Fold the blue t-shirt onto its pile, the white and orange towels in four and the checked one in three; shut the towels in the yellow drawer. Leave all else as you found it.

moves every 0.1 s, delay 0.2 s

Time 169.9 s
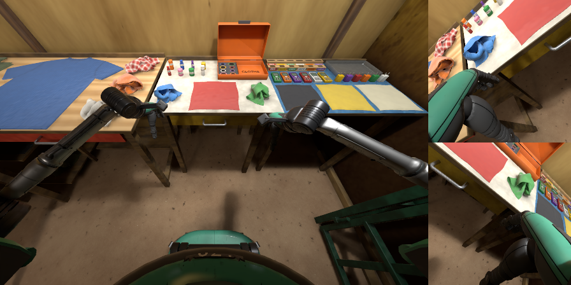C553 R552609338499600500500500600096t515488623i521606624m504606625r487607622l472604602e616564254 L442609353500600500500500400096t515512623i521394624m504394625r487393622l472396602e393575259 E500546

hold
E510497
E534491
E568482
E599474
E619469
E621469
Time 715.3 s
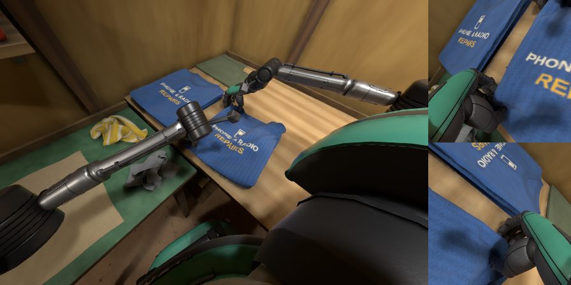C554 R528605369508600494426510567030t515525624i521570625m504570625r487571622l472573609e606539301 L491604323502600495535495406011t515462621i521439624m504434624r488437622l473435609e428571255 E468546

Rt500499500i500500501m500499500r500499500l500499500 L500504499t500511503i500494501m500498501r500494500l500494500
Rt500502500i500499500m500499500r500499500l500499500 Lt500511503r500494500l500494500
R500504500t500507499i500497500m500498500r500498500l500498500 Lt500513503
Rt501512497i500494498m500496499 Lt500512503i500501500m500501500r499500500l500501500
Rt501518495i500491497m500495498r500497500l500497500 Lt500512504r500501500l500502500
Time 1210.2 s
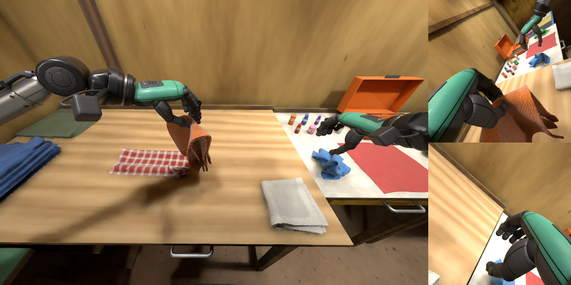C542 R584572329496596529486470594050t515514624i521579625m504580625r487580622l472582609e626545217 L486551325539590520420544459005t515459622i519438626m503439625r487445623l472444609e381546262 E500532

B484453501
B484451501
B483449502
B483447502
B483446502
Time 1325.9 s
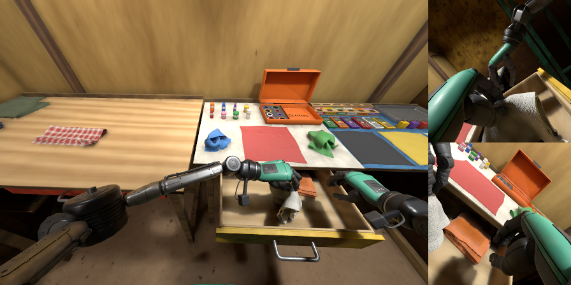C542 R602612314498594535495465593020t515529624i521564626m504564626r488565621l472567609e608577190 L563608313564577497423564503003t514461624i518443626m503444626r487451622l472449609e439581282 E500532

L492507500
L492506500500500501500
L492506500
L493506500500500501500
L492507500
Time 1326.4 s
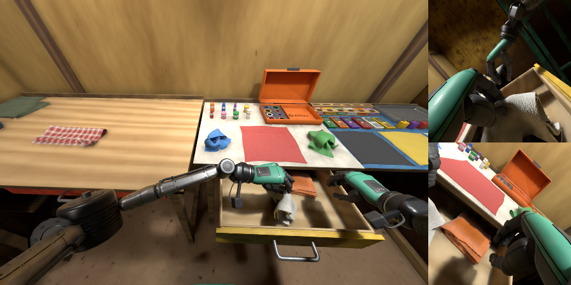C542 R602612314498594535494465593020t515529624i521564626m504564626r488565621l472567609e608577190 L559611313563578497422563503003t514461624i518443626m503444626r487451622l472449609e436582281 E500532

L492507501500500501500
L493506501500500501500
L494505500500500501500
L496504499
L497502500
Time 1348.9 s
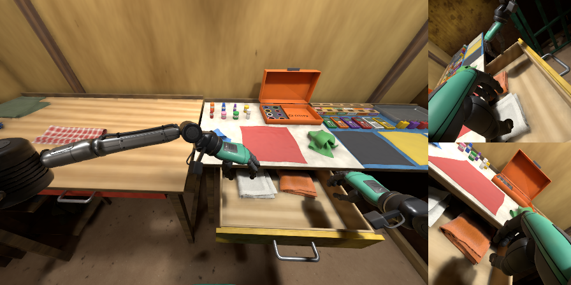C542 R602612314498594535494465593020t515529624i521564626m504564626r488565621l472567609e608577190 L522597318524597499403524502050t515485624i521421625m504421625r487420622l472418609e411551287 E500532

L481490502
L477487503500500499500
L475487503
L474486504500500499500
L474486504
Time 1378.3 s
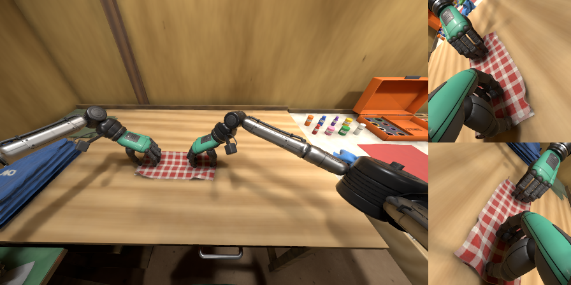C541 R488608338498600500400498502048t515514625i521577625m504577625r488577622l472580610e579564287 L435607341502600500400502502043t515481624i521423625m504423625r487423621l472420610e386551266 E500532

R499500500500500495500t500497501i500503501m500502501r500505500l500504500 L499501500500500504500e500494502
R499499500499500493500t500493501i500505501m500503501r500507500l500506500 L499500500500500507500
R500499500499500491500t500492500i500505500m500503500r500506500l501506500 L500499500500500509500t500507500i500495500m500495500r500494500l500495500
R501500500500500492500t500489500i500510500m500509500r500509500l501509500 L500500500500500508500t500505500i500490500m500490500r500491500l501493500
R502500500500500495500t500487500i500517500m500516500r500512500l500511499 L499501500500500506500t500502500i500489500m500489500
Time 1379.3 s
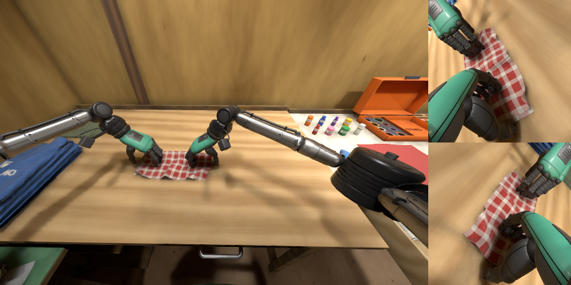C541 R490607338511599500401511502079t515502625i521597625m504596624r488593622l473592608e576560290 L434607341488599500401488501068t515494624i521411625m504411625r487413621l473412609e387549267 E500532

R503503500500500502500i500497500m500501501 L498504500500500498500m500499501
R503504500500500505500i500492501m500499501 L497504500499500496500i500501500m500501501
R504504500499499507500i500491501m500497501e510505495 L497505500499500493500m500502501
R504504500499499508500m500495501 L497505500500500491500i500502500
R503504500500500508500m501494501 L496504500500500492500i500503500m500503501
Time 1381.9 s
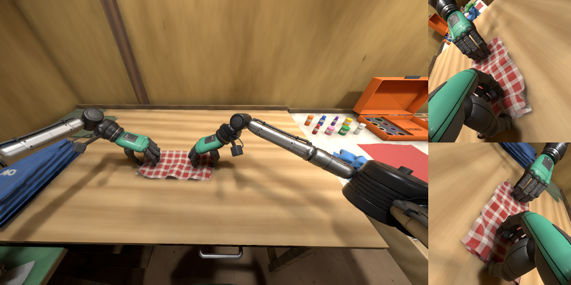C541 R490608338492600501400492502052t514516624i521583626m504582625r488582622l473584609e582565286 L435607341509600500400509502041t515480624i521424625m504423625r487423621l472421609e386552266 E500532

R498505501500500502500t501505500i500498500m500499500r500495500l500495500 L502505501t501493499i500504499m500502499r500505500l500505500
Rt500502500m500497500r500498500l500498500 L502504501500500499500t501486498i500508499m500504499
Rt501506500m500498500r500497500l500497500 Lt502477495i500511498m500506499
Rt501514498i500494499m500496499r500498500l500498500 Lt502478495i500510498m500506499r500502500l500501500
Rt502521497i500490499m500495499r500497500l500497500 Lt499510502i500496501m500500501r500498500l500497500
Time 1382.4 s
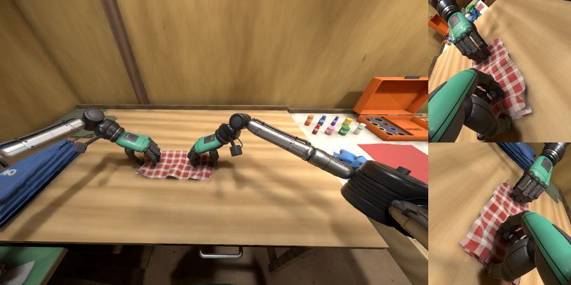C541 R489608338491600501400491502052t514513624i521580625m504580625r488577622l473579609e581566286 L436607341510600500400510502036t515477624i521428625m504425625r487429621l472427609e386552266 E500532

Rt500499500i500499500m500500501r500501500l500501500 Lt498520504i500492502
Rt500491502i500503501m500502501r500503500l500503500 Lt498525504i500490502m500497501
Rt500484502 Lt498519503
Rt500485502 L499503500t499516502i500499500
Rt501486501i500501500 Li500501500
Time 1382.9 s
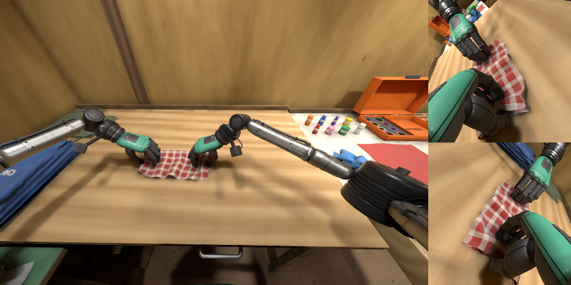C542 R489608337490600500400490502037t515525623i521576625m504577626r488577622l473579609e581566286 L436608341511599500401511502031t516474623i521427626m504428625r487427621l472425609e386552266 E500532

Rt501487501 Lt499511501m500501500
Rt501488501
Li500501500
Lt500507500
Rt502492500
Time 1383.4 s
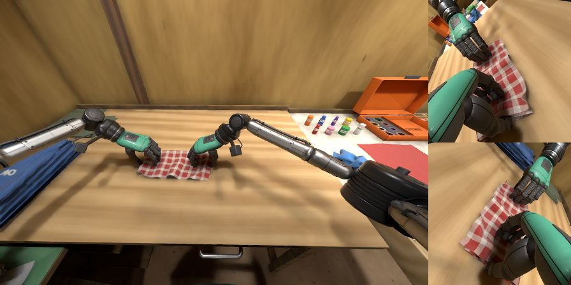C541 R489608338490600501400490502049t514514625i521578626m504578626r488579622l473580609e581566286 L436607341510599500401510502040t515482625i521427626m504428625r487427621l472425609e386552266 E500532

Rt502493500 Lt500505500
Rt502494500 Lt500504501
Lt500502501
Rt502495500
Rt502496500 Lt500501500
R501505501499500500500 Lt501500500
R501505501499500497500t502497500 L500505500500500502500t501499500
R500504501500501496500t501502501i500498500m500498500r500498500l500498500 L501505500500500503500t501495500i500502500m500501500r500501500l500502500
R498503500t500504500i500497500r500494500l500494500 Lt501494499i500504499r500506500l500507500
R498503500500500500500t501517498i500491499m500495499r500494500 L502504500t501486497i500507498m500503499
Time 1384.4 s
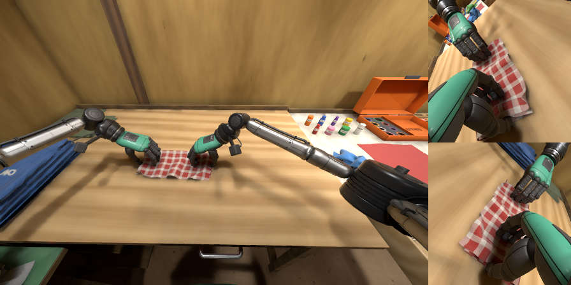C541 R489608338493600500400493502050t515513624i521578626m504578626r488579622l473580609e580565287 L436607341508600500400508502040t514483625i521427626m504428625r487427621l472425609e386552266 E500532

R497503500t502531493i500484497m500491498r500494500l500495500 Lt502476494i500511497m500506498r500506500l500506500
R497503500t503536489i500481495m500489497r500496500l500496500 L503503500t503468490i500515496m500509497
R497502500t502526491i499485496m500489498r500494500l500494500 Lt503474491i500514497m500509498r500503500l500503500
R498500500500500501500t501509497i500491498m500492499r500492500l500492500 L502500500500500499500t502484494i499511497m500507499r500504500l500504500
R498500500t500497503i500497501r500492500l500492500 L502500500500500498500t501493498i499509498m500505500r500505500l500505500
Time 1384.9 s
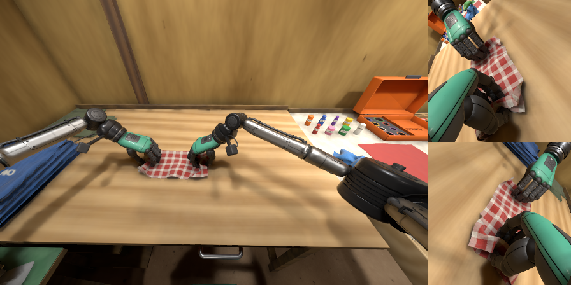C542 R488609337495600500400495502012t517540619i521563623m504569624r488571622l473573609e579565287 L437608340507600500400507502010t516461620i521439623m504434623r487434621l472432609e386552265 E500532

R498500500500500501500t499494504i500498501m500498501r500493500l500493500 Lt500496499i499508498r500506500l500505500
R497500500500500501500t499492504m500499501r500495500l500495500 L501500500500500499500t500499501i500507499m500502501l500504500
R497501500500500501500m500499501 L502501500500500499500t500500501i500506499r500504500l500504500
R498501500500500502500t499493502i500503501m500501501r500501500l500501500 L502501500500500498500t500502502r500503500l500503500
R498501500t499491503i500506502m500503501 L502501500i500504499m500502500r500503500l500503500
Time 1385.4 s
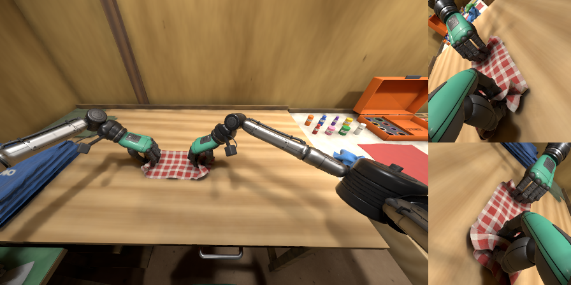C542 R487608337493600501400493502004t516541620i521558623m504562624r488561622l473563609e579565287 L438608341509600500400509502000t516456619i520441624m504440623r487441622l472439609e387552266 E500532

R498501500500500501500t499496502i500503501m500502501r500499500l500499500 L502501500500500499500t500501501
R498501500500500501500t500504500i500498500m500499500 L502501500500500498500t501495499i500505499m500502500r500502500l500502500
R498502500500500502500t501514495i500491497m500495498 L502501500t501494498i500505499m500502500
R498502501500500503500t503524489i500486495m500492497r500498500l500498500 L502501500499500498500t501488495i500508497m500503499
R498502501500500503500t503523489i500487495m500492497 L502501500499500497500t501487495i499509497m500504499r500502500l500502500
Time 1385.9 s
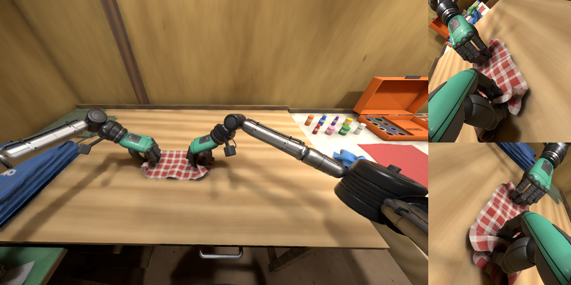C542 R485608337491600500400491502010t516537622i521561625m504563625r488560622l472562609e578566287 L439608341512599500401512502001t516460622i521444624m504443624r487445622l472443609e387553266 E500532

R498501500500500503500i499487495 L501501500500500496500t502481492i499512495m500505498
R498500500500500504500m501494498r500499500l500499500 L501501499500500496500t502481491i499513495
R498500500500500504500t503520489i499485494m501494498r500498500l500498500 L501501500500500497500m500505498r500501500l500501500
Rt503520490 Lt502483493i499513496r500501500l500501500
Rt503519490r500498500l500498500 L501501500500500499500t502484494i499512496m500504499
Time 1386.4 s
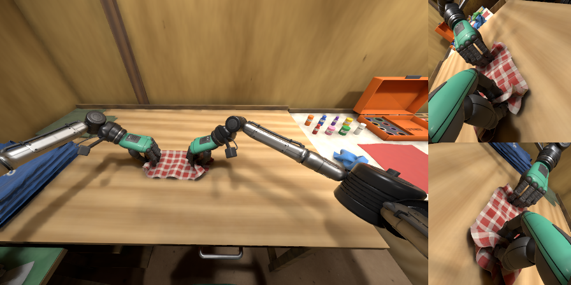C542 R484608337485599500401485502000t516546620i521558624m504558623r488558622l472560609e579568286 L440608340518598500402518502000t516458622i521444624m504445623r487447622l472445609e387554265 E500532

Rt503519490i498484494m500494498 Lt502483493i499514495m501504499r500501500l500501500
Rt503520490m500493498r500498500l500499500 L500501500t503475487i499518492m501507497r500502500l500502500
Ri498483494l500499500 Lt504473486i499519492m501508497
Rt503521489m501493497l500499500
Rt503522488i498482493m501492497r500498500l500498500
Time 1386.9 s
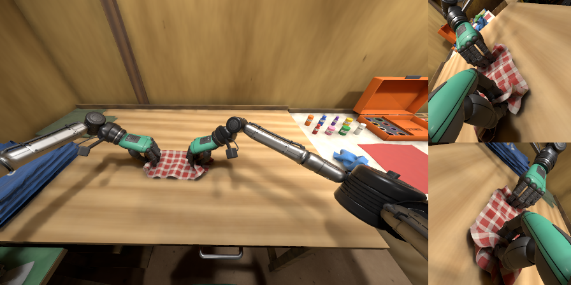C542 R484608337483599500401483502000t516547620i521558625m504557624r488555622l472557609e579568285 L440608340520598500402520502000t516458622i521444625m504446624r487449622l472447609e387554265 E500532

R500501500 Li496519492m500508496r500501500l500501500
Ri498481492 Lt503474486
Lm500509496r500502500
Lt503473486l500501500
hold
Li493518492
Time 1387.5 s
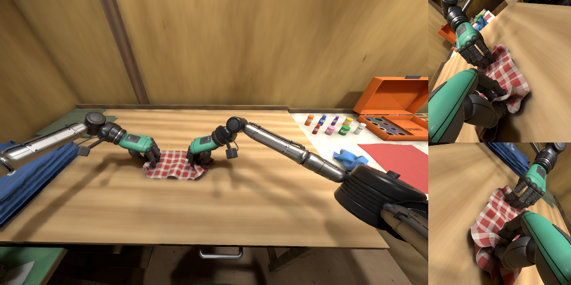C542 R484608338483599501401483502000t516547620i521558625m504556624r488553622l472555609e579568285 L440608341520598500402520502000t516457622i526446625m504446624r487451622l472449609e387554265 E500532

hold
Lm501509496
R500500500 L499500500l500501500
R500498500 L499499500r500501500
R500496500 L500497500m501510496
R500495500 L500495500
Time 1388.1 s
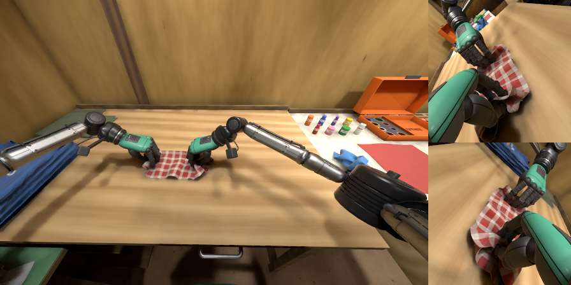C542 R484608337483599500401483502000t516547620i521558625m504556624r488553622l472555609e579568285 L440608340520598500402520502000t515456622i528448625m504446625r487451622l472450609e387554265 E500532

R501493500 L500494500t504474486
R501492500 L499493500e498494500
R500492500 L499493500
R500493499 L499493500
R500493500e502494501 L500493500
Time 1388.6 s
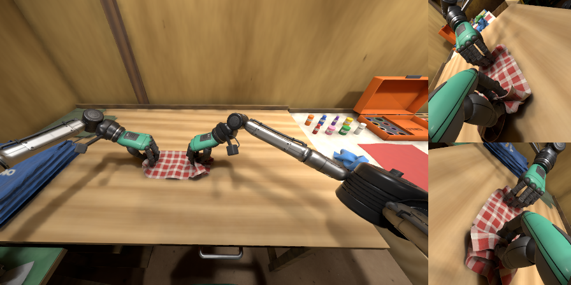C542 R484605337484599500401484502000t516547620i521558625m504556624r488553622l472555609e579567285 L440605340520598500402520502000t515455621i528448625m504445626r487452622l472450609e386553265 E500532

R501493500 L500493500
R501493500 L500493500
R500493499 L500493499
R500493500 L499493500
R500493500 L499494500
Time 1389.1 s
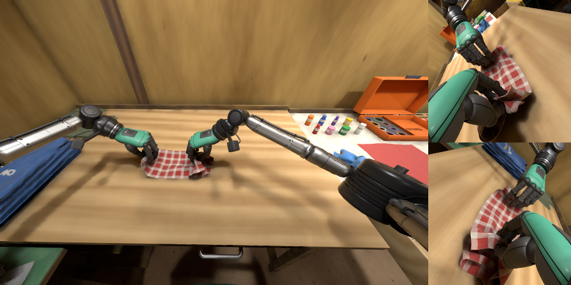C542 R484602337484599500401484502000t516547620i521558625m504556624r488553622l472555609e580565286 L440602340520598500402520502000t515455621i528448625m504445626r487452622l472450609e386551265 E500532

R501494499 L500494500
R501495499 L500495500
R500496500 L500496500
R500497500
L500499499
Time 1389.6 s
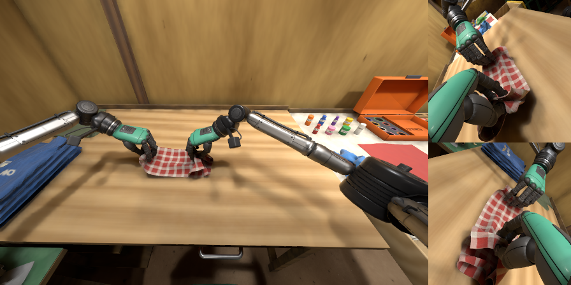C542 R485599337484599500401484502000t516547620i521558625m504556624r488553622l472555609e581564286 L439599340520598500402520502000t515455621i528448625m504445626r487452622l472450609e386551265 E500532

hold
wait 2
R500501500
R500502500
R499504500
R499506499
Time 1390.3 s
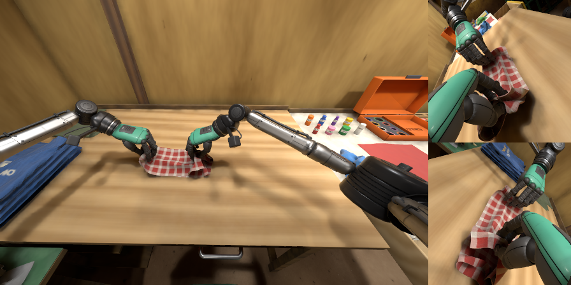C542 R485598337483599500401483502000t516547620i521558625m504556624r488553622l472555609e580564287 L439598340520598500402520502000t515455621i528448625m504445626r487452622l472450609e386550265 E500532

R499508499
R500509500
R500509500
R500508500
R499508500
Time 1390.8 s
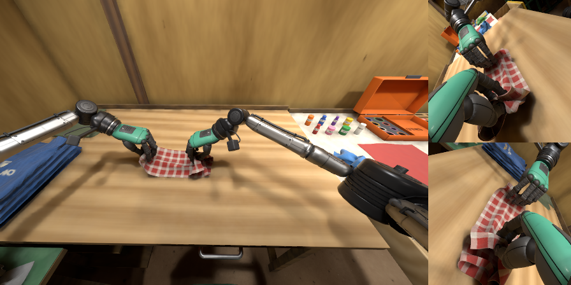C542 R484602337484599500401484502000t516547620i521558625m504556624r488553622l472555609e580565286 L439598340520598500402520502000t515455621i528448625m504445626r487452622l472450609e386550265 E500532

R499508500
R500508499
R500507499
R500505500
R500503500500500499500
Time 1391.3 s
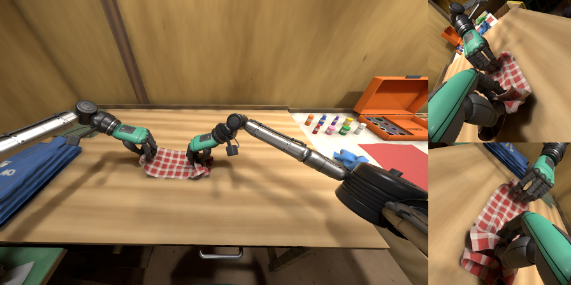C542 R484606337483599500401483502000t516547620i521558625m504556624r488553622l472555609e579567285 L440598340520598500402520502000t515455621i528448625m504445626r487452622l472450609e386550265 E500532

R500501500500500495500t502515493i499485495m501495498r500501500l500501500
R500499500500500492500t500499500i499495498m501500500r500505500l500505500
R501499500500500493500t499487504i500502500m500504501r500508499l500507500
R503500500500500496500t499486504r500507500l500506500
R503500500500500497500t500481504i500507501m500508501r500508500l500508500
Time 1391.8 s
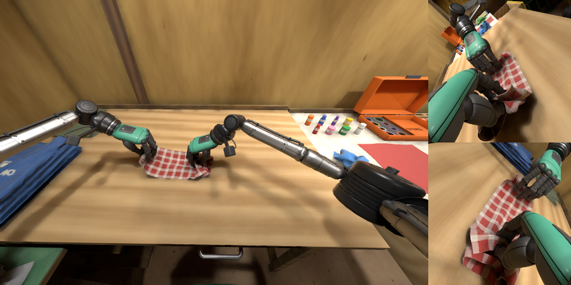C542 R484608337490599500401490502000t516547621i521558625m504556624r488554622l472556609e578566287 L439598340520598500402520502000t515455621i528448625m504445626r487452622l472450609e385550265 E500532

R503499499t500492501i500503500m500503500r500503500l500503500
R504500499t500488500i500506500m500507500r500506500l500507500
R504501500500500499500t500495500i500501500m500501500r500501500l500501500
R504500500t500489500i500506500m500506500r500506500l500506500
R503500500500500499500t500492500i500503500m500502500r500503500l500503500
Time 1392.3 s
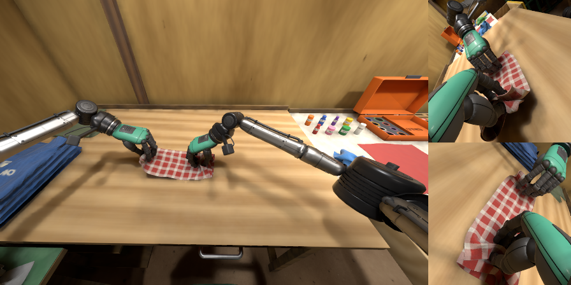C542 R486608337495600500400495502018t515530624i521563625m504563625r488563621l472565609e578565287 L440598340520598500402520502000t515455621i528448625m504445626r487452622l472450609e386550265 E500532

R503500500t500487500i500507500m500507500r500508500l500508500
R503500500500500499500t500492500i500503500m500503500r500503500l500503500
R504500500t500487500i500507500m500508500r500507500l500507500
R504500499t500492500i500504500m500504500r500503500l500503500
R504500499t500489500i500507500m500507500r500507500l500507500
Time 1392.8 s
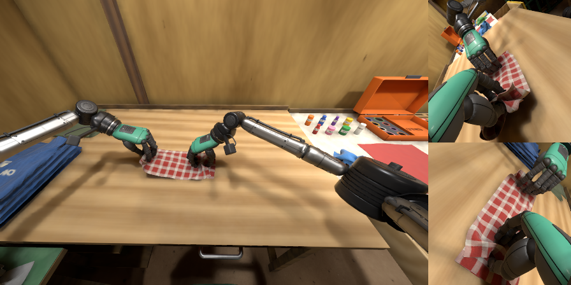C542 R487608337496600500400496502036t515519624i521570625m504570625r488571622l472574609e578564287 L440598340520598500402520502000t515455621i528448625m504445626r487452622l472450609e386550265 E500532

R503500500500500499500t500493500i500504500m500504500r500504500l500504500
R503500500500500498500t501490500i500507500m500507500r500507500l500507500e501495502
R503499500500500497500t500494500i500504500m500504500r500504500l500503500
R503499500500500497500t501493500i500507500m500507500r500506500l501504500
R503499499499500497500t500501500r500505500l500504500
